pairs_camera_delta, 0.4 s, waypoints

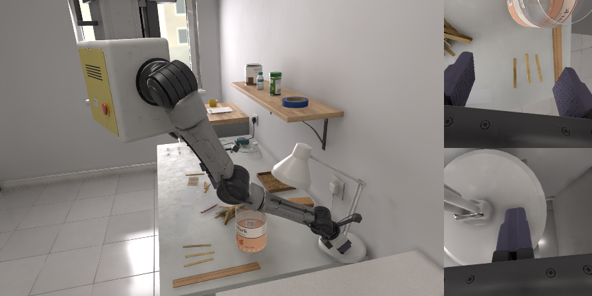R 447 358 1051, 65 65 41, 21 36 -91, 0. L -7 124 1111, 38 92 14, -14 21 -97, 94. Base. Camera 791, -4 -93 -37

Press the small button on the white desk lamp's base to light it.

R: position x=+0 y=+7 z=+3 rotation rx=+0.1 ry=+0.0 rz=+0.0 | L: position x=+0 y=+0 z=+0 | base forward=+0 left=+0 turn_left=+0.0
